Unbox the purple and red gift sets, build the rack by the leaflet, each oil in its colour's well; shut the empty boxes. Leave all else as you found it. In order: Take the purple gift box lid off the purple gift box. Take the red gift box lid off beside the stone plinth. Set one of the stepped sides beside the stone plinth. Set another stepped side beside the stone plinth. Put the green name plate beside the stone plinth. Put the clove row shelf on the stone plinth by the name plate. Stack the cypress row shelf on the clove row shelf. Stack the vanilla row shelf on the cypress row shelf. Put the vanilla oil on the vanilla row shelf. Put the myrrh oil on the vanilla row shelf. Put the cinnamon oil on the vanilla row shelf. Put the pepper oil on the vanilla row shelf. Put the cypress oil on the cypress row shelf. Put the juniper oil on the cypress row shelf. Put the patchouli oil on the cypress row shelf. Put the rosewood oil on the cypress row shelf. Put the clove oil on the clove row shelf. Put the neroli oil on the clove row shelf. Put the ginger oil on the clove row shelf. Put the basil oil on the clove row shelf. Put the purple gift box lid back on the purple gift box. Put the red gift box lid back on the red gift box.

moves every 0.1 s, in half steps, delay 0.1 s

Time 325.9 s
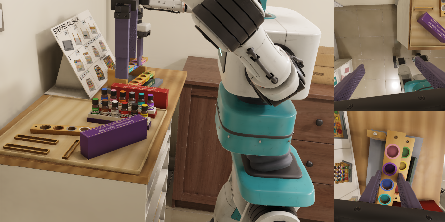C524 R471633660501600501594499465039e545568649 L482569458500600500503500600128e523528401

R500500500
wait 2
R497504500
R496508499
R497508500
R496508502499502502500
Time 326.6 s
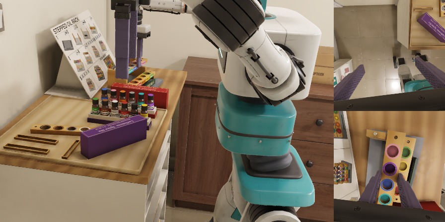C524 R471634660501600501594500465039e545568649 L482569458500600500503500600128e523528401

R497508500
R498508499
R500510500
R502510501
R502510501
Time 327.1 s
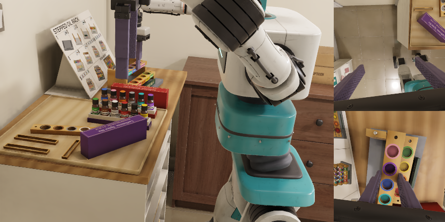C524 R470637660500600500593500464039e545569649 L482569458500600500503500600128e523528401

R500508500
R500508500
R500508500
hold
R500504500498500499500
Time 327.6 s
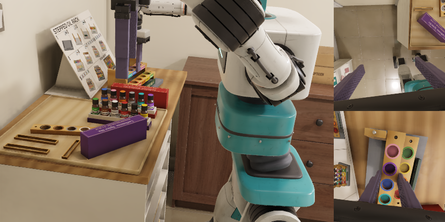C524 R470639660500600501593500464040e545569649 L482569458500600500503500600128e523528401

hold
hold
R500502500498500499515
R500502500498500499509
hold
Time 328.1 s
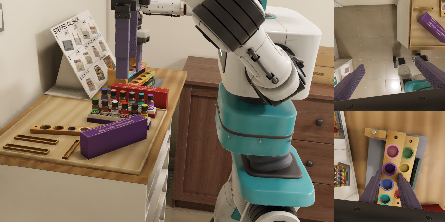C524 R470639660501600500593499464039e544569649 L482569458500600500503500600128e523528401

hold
hold
R500498500
hold
hold
hold
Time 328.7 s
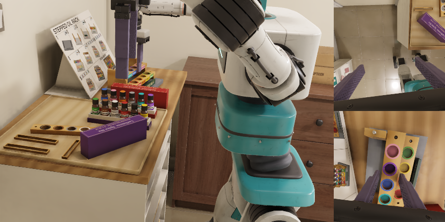C524 R470639660501600500593499464048e544569649 L482569458500600500503500600128e523528401

R498484499
R496466492500496500512
R489454469500484500500
R478452444500472500500
R468462424500464500500
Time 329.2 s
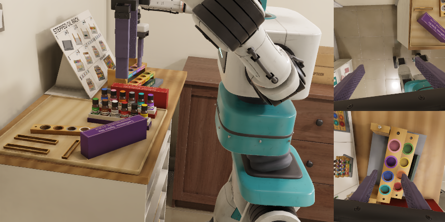C524 R469631656500600500596500472060e544568649 L482569458500600500503500600128e523528401

R465476412500458500500
R464490406500454500500e461490485
R463500405500454500500e456488481
R462504406500454500500
R463506405498454499500
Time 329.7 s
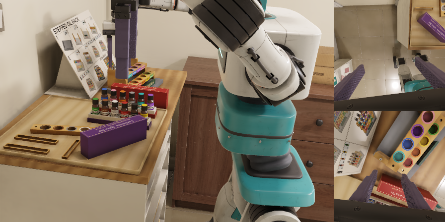C524 R459627631500600501599499513060e534565645 L482569458500600500503500600128e523528401

R463508405497454500500
R463510405499454502500
R463510405499454502500
R462508406500454500500
R462508406500454500500
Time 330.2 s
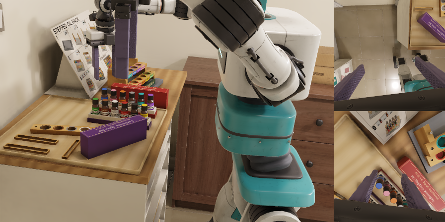C524 R449629604500600501583499555060e519566636 L482569458500600500503500600128e523528401

R461508404499454502500
R463508405497454500500
R462508406500454500500
R462510406500454500500
R463510405499454502500
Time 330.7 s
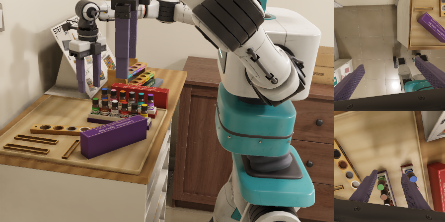C524 R439632578501600501551499586060e503567620 L482569458500600500503500600128e523528401

R463512405499454502500
R463514408499456502500
R465514412499458502500
R466512420500460503500
R476510440500470503500
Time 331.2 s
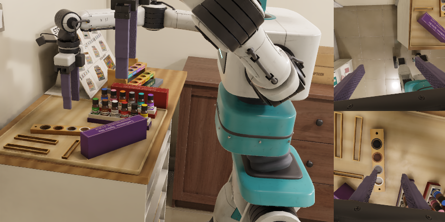C524 R429635552501600500511500599060e492568597 L482569458500600500503500600128e523528401

R484506462499482502500
R491502483499492502500
hold
hold
R500500500500500500500
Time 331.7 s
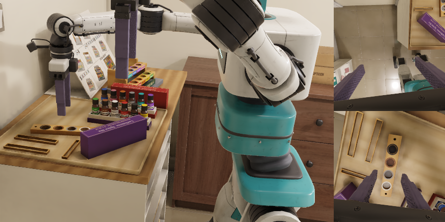C524 R426636545500600500499500600060e489569586 L482569458500600500503500600128e523528401

R500500500
hold
R502502501
R500514503
R500528503
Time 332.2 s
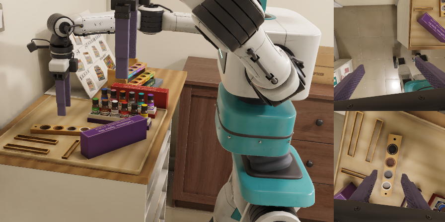C524 R426637545500600500499500600060e489569586 L482569458500600500503500600128e523528401

R500546503
R500560503
R500560500
R500552500
R500538500
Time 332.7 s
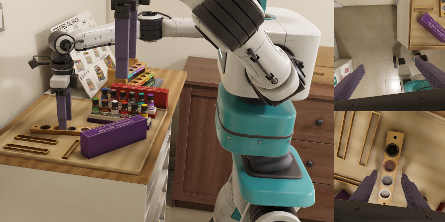C524 R426651546500600500499500600060e489576586 L482569458500600500503500600128e523528401

R500526500
R500514500
hold
hold
R500500500500500500466
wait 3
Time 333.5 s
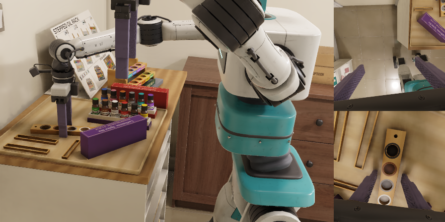C524 R426656546500600500499500600060e490579585 L482569458500600500503500600128e523528401

hold
hold
hold
hold
R499482502500502500500
R499464504500506500500
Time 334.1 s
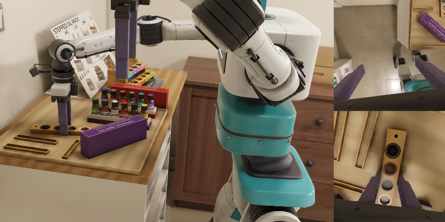C524 R426656546500600500499500600040e490579585 L482569458500600500503500600128e523528401

R495448519500522500500
R493442538500540500500
R492442555500550500500
R498446567500556500500
R505448575500558500500
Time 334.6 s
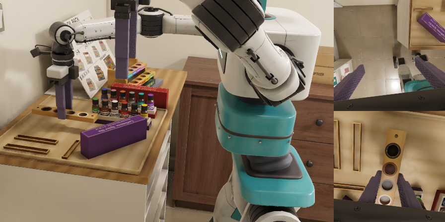C524 R425642553500600500525500597040e490572591 L482569458500600500503500600128e523528401

R511450583501556498500
R517456589500554497500e523474561
R520462592498552499500e529476566
R526472594500550500500
R528478593501548498500
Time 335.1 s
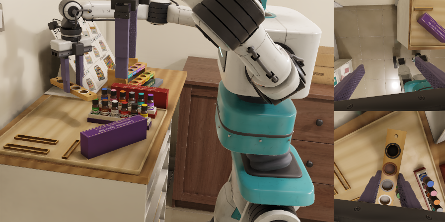C524 R428629577500600500571500570040e496565608 L482569458500600500503500600128e523528401

R530480595501544498500
R532484596501542498500
R534490596500540500500
R536494594500538500500
R536496594501536498500
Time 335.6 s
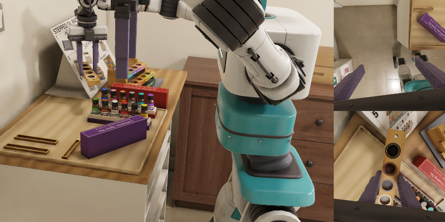C524 R436625603500600500594500534040e508564626 L482569458500600500503500600128e523528401

R538498594501534498500
R538498594501534498500
R538498594500534500500
R540498595500532500500
R541500593501530498500
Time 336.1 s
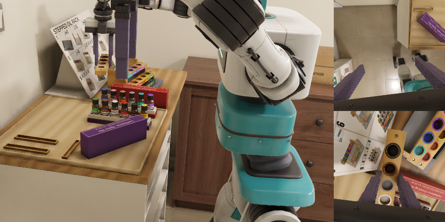C524 R446624629500600500600500501040e520564637 L482569458500600500503500600128e523528401

R540498592501530498500
R541498590500528500500
R542502586500526500500
R536508577503524500500
R525512555503518500500
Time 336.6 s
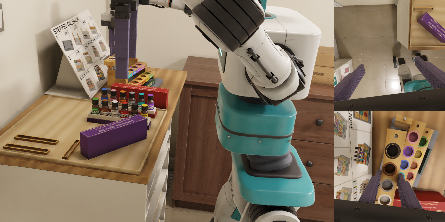C524 R457624655500600499596499474040e531565644 L482569458500600500503500600128e523528401

R516514535501510498500
R508510516500504500500
hold
hold
hold
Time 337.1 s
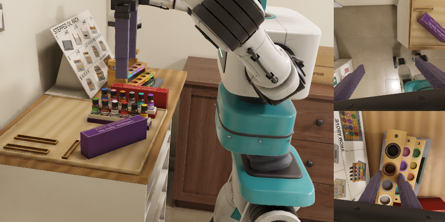C524 R461627663501600500594499465040e534566645 L482569458500600500503500600128e523528401

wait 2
R499502502
R497506500
R497510500
R496510502
R497510500
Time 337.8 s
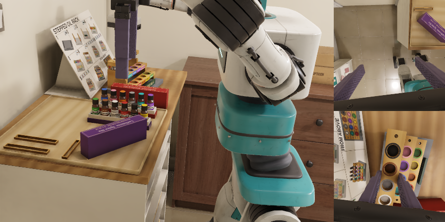C524 R461628663501600500594500465040e533567645 L482569458500600500503500600128e523528401

R498512499
R500512500
R502510501
R500510500
R500510500
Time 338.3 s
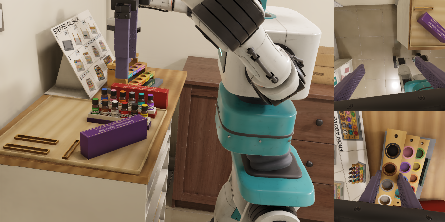C524 R460631664501600500594500465040e533568645 L482569458500600500503500600128e523528401

R500508500
hold
hold
hold
R500502500500500500514
R500502500500500500508
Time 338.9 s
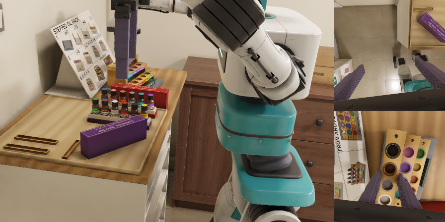C524 R460633664500600500594500465040e533568645 L482569458500600500503500600128e523528401

hold
R500500500
hold
hold
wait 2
R498480499e500486497
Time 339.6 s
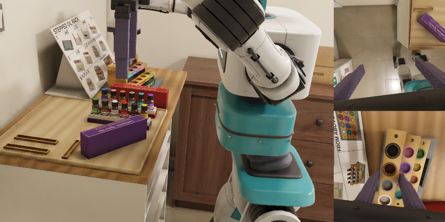C524 R461633664500600500594500465048e533568645 L482569458500600500503500600128e523528401

R501464493500496500500
R501460463500482500500
R502466433500464500500
R502480410500452500500
R502496397500446500492
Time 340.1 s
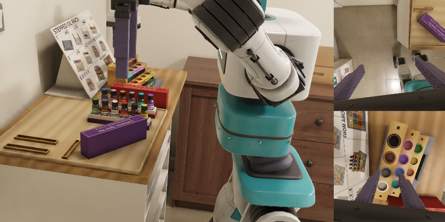C524 R461625656500600500598500479048e535565646 L482569458500600500503500600128e523528401

R501504392500442500500
R502504390498442499500
R502502390498444499500
R502502390498444499500
R501502392498442499500e467494484
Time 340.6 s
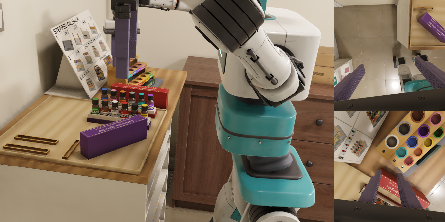C524 R461625626499600501595500531040e534566645 L482569458500600500503500600128e523528401

R501502392498442499500e462492480
R501502392498444499500e457494477
R501504392498444499500e455496473
R501504392498444499500e452494467
R503502393498444499500
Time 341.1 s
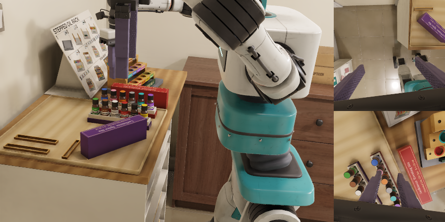C524 R462625596500600501564499577040e523564639 L482569458500600500503500600128e523528401

R502500397497446500500
R503504406497450500500
R500506429499462502500
R500508454500478500500
R500506480498490499500
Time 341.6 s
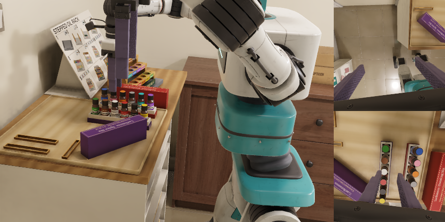C524 R463626570500600500522500598040e510564628 L482569458500600500503500600128e523528401

hold
R500500500
hold
R500502500
R500516500502500501500
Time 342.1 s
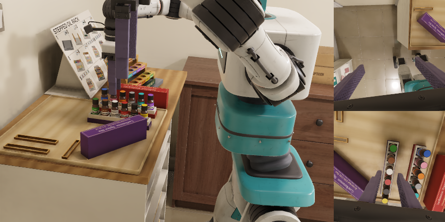C524 R463627567500600500517500599040e509564627 L482569458500600500503500600128e523528401

R500532500500500503500
R500546500
R500554503
R500546500
R500532500
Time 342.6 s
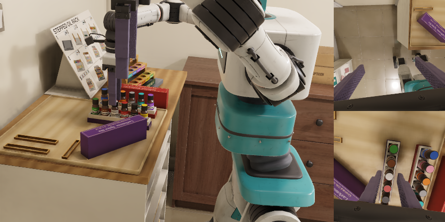C524 R463638568499600500517500598040e509568627 L482569458500600500503500600128e523528401

R500516500
hold
hold
R500500500500500500469
hold
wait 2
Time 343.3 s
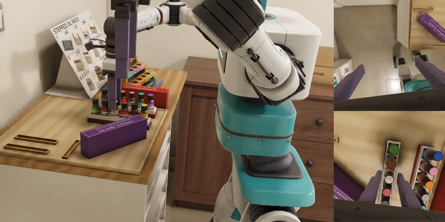C524 R463641568499600500517500598040e509570627 L482569458500600500503500600128e523528401

hold
hold
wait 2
R500480500
R500458500
R499434504
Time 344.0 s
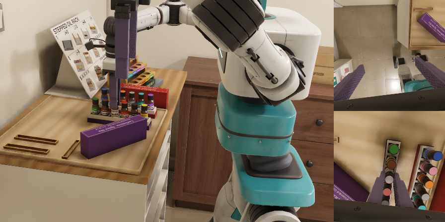C524 R463639568499600500517500599020e509569627 L482569458500600500503500600128e523528401

R500416513e508462506
R497420543500504500500e519460515
R493436571500506500500
R491460592500506497500
R490476604501506498500
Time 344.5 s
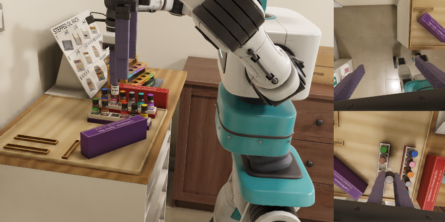C524 R462620576499600500520501598020e514561631 L482569457500600500503500600128e523528401

R490486607501508498500
R490488607502508501500
R490488607502506501500
R489486605502506501500
R489486605501508498500
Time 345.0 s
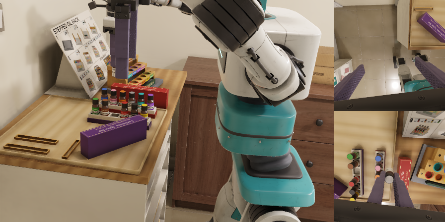C524 R459615606499600500526501597020e525562640 L482569458500600500503500600128e523528401

R490488607501508498500
R490490607502506501500
R489492605502506501500e506488502
R489496601503508500500e497490498
R489504588503506500500e491498495
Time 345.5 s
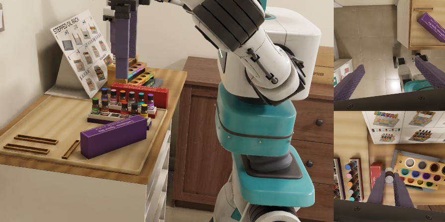C524 R456612635500600499532501595020e529561642 L482569458500600500503500600128e523528401

R494518559503504500500
R497524530
R499516512
hold
R498500499
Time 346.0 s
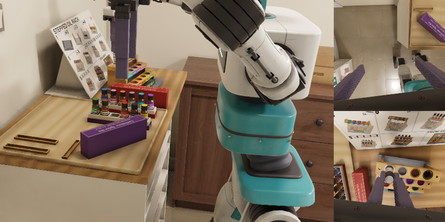C524 R455616649501600500535500594020e528562642 L482569458500600500503500600128e523528401

hold
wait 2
R500502500499500502500
R500506500
R500510500
R500510500
